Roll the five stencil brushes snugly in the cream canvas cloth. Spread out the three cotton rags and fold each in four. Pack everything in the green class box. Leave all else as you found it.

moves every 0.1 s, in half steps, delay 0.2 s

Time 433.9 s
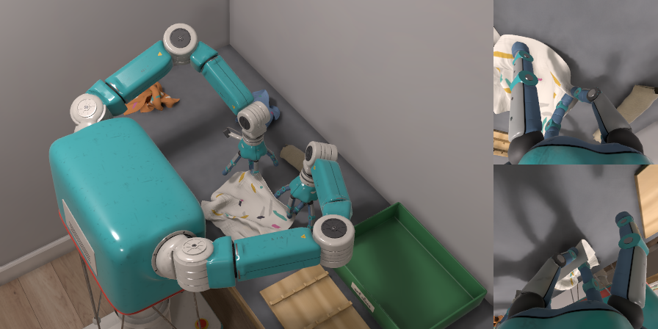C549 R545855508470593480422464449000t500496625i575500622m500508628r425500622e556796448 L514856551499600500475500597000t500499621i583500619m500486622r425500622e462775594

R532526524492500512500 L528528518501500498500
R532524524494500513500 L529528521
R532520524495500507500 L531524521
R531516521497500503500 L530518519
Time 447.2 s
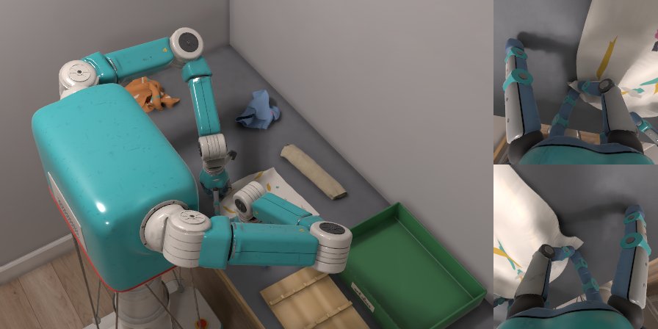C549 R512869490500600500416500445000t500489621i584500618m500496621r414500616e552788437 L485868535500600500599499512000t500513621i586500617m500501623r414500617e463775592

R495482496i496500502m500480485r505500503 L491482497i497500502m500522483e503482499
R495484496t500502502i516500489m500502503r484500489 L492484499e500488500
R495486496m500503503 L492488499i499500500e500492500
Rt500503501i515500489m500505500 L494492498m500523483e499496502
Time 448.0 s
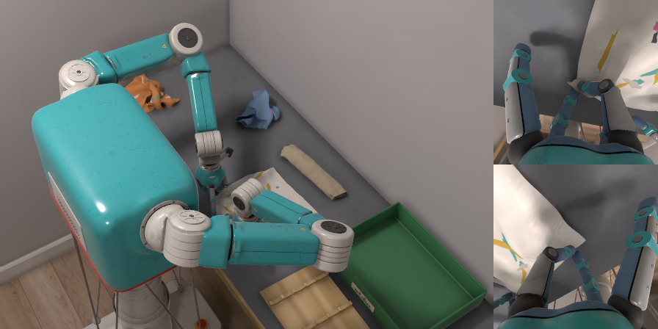C549 R511864489499600500416500445000t500491624i595500609m500502624r405500609e553786437 L482864534500600500599500512000t500513621i581500619m500501623r415500618e463772592

Rt500503497i496500503r504500503 Li497500502
Rt500503498i495500504r505500504
Ri495500504
R502498501t500500499i498500501m500498498r501500501 Li500500499
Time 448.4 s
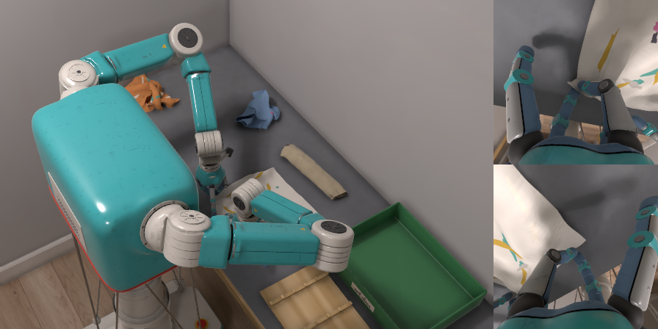C549 R511864489499600500416500445000t500494623i595500609m500504623r405500610e553786437 L482864534500600500599500512000t500513621i577500621m500501623r415500618e463772592

R508498503t500492500i502500499m500508500r498500498 Li501500499
R509496505t500486500i505500496m500517500r496500496 Li500500499
R511496506t500486500m500517500r496500496 Li499500500
R511498506t500491500i502500498
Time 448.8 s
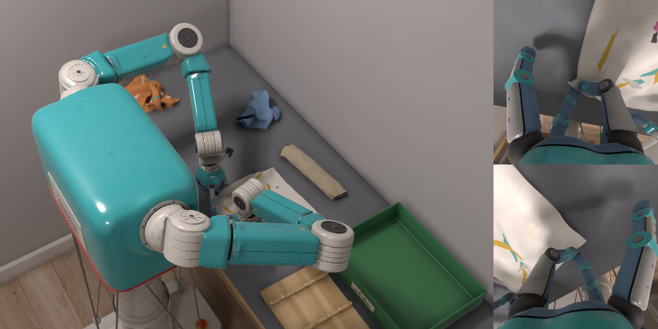C549 R512865490499600500416499445003t500490623i593500611m500507623r408500612e553785437 L482864534500600500599500512000t500513621i576500622m500501623r415500618e463772592

R509498503r499500500
R508498503i502500498r499500500
R509500503
R509502505501500498500
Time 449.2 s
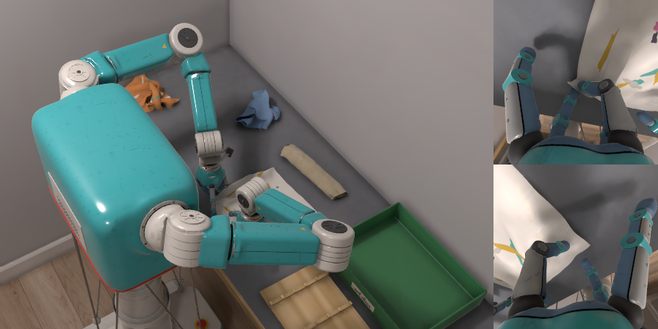C549 R514864491499600500416499445029t500478623i594500611m500521623r404500608e553785436 L482864534500600500599500512000t500513621i575500622m500501623r415500618e463772592

R505506504
R502508501i502500498
R502508501
R500508500i502500498
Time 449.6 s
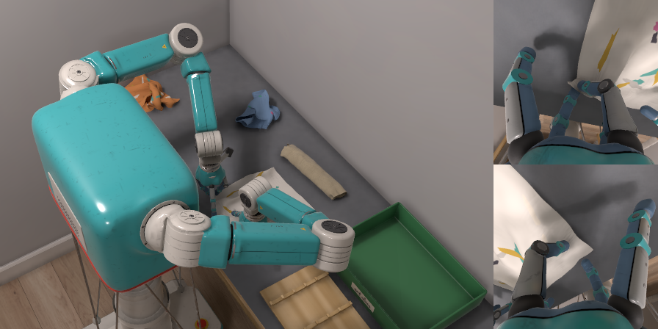C549 R516865492500600500416500445030t500478623i593500612m500522623r404500608e553785437 L482864534500600500599500512000t500513621i575500622m500501623r415500618e463772592

R498510499i504500496
R498510499
R498508499
R498504499
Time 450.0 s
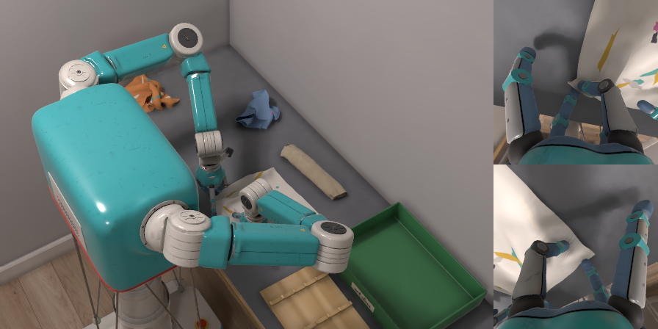C549 R516868492500600500416500445030t500478623i591500613m500522623r404500609e553787437 L482864534500600500599500512000t500513621i575500622m500501623r415500618e463772592

hold
Rm500501501
R498504499t500499501
Rt500501501m500499501
Rt500504501m500496501
hold
Rt500501500m500495500
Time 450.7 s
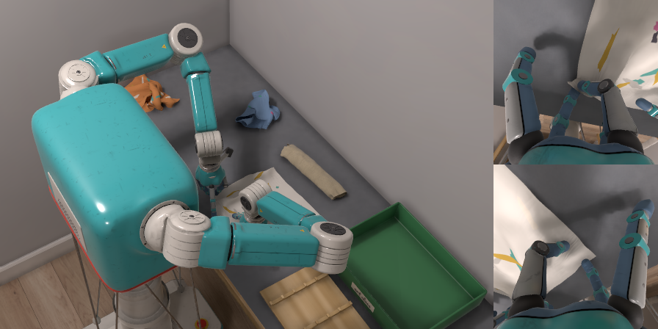C549 R516868492500600500416501445030t500479623i592500612m500522623r404500609e553787437 L482864534500600500599500512000t500513621i575500622m500501623r415500618e463772592

Rt500504499m500496499
Rt500511495i503500498m500487494r502500501
Rt500517492i499500500m500479489r504500504
Rt500516491i497500503m500478487r505500504
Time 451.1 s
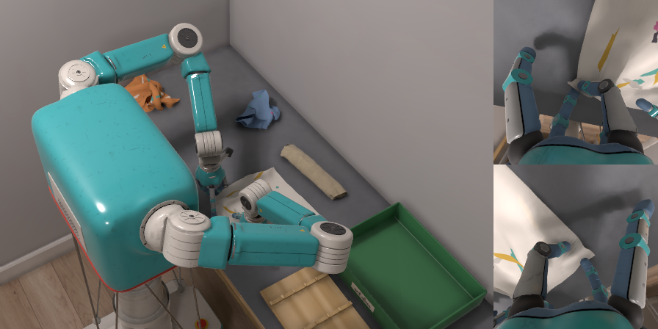C549 R516868492500600500416501445024t500481623i592500612m500519623r404500609e553787437 L482864534500600500599500512000t500513621i575500622m500501623r415500618e463772592

Rt500510495i495500504m500486492r505500504
Ri495500504r505500504
Ri494500504r505500504
Rt500508496i496500503m500489494r506500504
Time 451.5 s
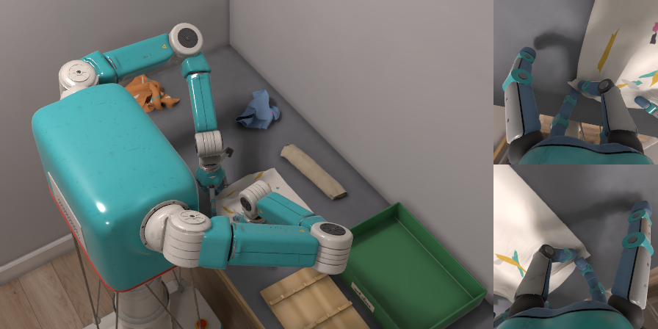C549 R516869492500600500416500445000t500493618i590500614m500506617r409500613e552788437 L482864534500600500599500512000t500513621i575500622m500501623r415500618e463772592

Rt500509495i496500502m500488493r506500504
Rt500510495i497500502
Rm500487493r504500503
Rt500510494i497500502m500487492
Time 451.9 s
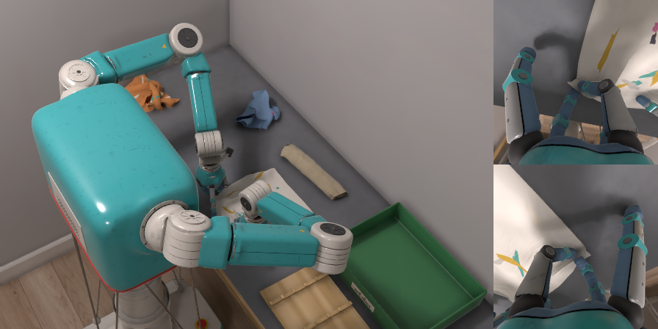C549 R516869492500600500416500445000t500493619i584500618m500505618r416500618e552788437 L482864534500600500599500512000t500513621i575500622m500501623r415500618e463772592

Rt500511494i499500501m500486492r501500501
Rm500486491r498500499
Ri501500499
Ri502500498
hold
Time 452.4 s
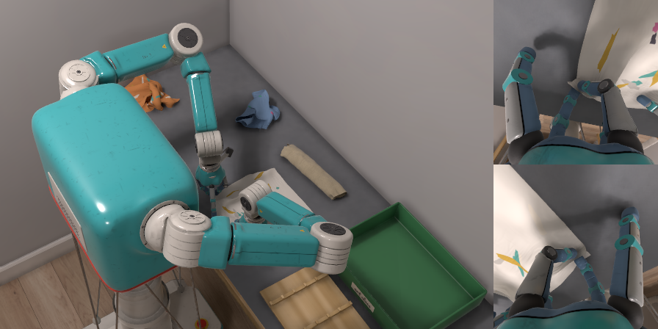C549 R516869492500600500416500445000t500493620i582500619m500506619r418500619e552788437 L482864534500600500599500512000t500513621i575500622m500501623r415500618e463772592

hold
R495492496m500485490 L492498497500488500500
R492484493 L485498495500476500500
R490482492t500511493 L479498493500472500500
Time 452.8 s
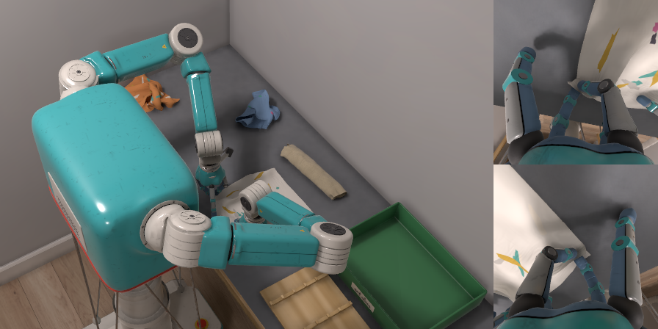C549 R516869492500600500416500445000t500494620i580500620m500506619r416500618e552788437 L482864534500600500599500512000t500513621i575500622m500501623r415500618e463772592

R488484492 L480498491500474500500
R484486490 L480500491500478500500
R482490490 L480500491500480500500
R481494487 L480498491500482500500
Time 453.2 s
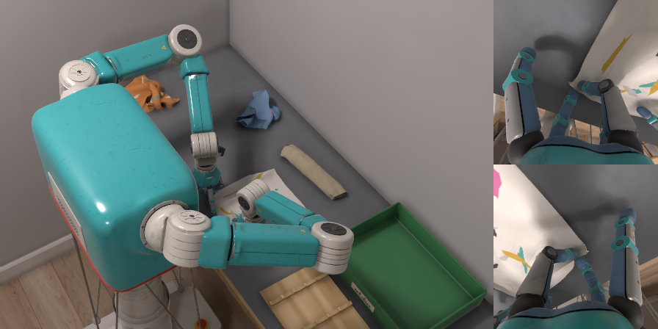C549 R514866490500600500416500445000t500493620i580500620m500506619r416500618e553787436 L479864533500600500595500531000t500513621i575500622m500501623r415500618e462774593

R481498487 L481498489500482500500
R481498487e499502502 L482498490500482500500
R481498487e499502504 L482498492498484499500
R482498490e499504502 L482500492500486500500
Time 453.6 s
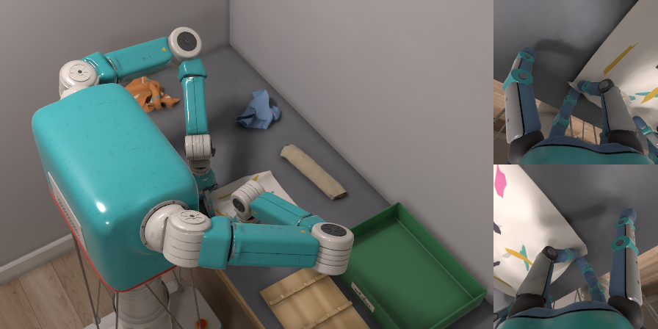C549 R510865488500600500416500445000t500493620i580500620m500506619r416500618e553787436 L475865531500600501590499544000t500513621i575500622m500501623r415500618e462777593

R484498490 L484500492499486502500
R490498492
L496498499500498500500
hold
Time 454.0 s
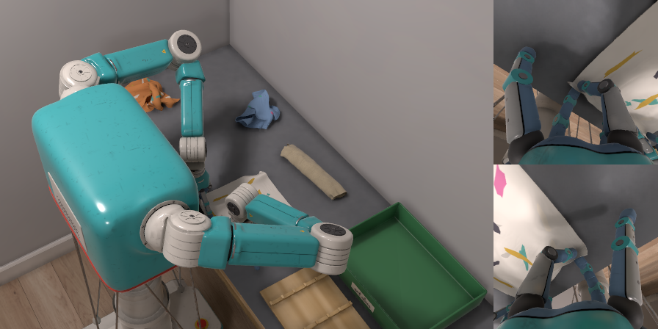C549 R507865486500600500416500445000t500493620i580500620m500506619r416500618e552788436 L471865530500600500584500554000t500513621i575500622m500501623r415500618e462779593

hold
hold
hold
hold
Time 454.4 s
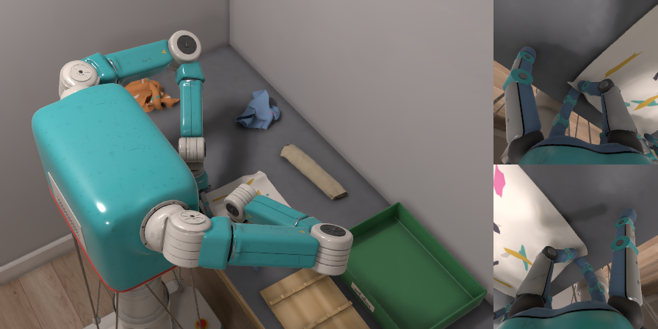C549 R506865485500600500416500445000t500493620i580500620m500506619r416500618e552788436 L471865529500600500584500555000t500513621i575500622m500501623r415500618e461779593

R498502499 L500502500
R498508499 L498508499e504500495
R498512499 L498510499e501506498
R499512497 L500508500e501506496
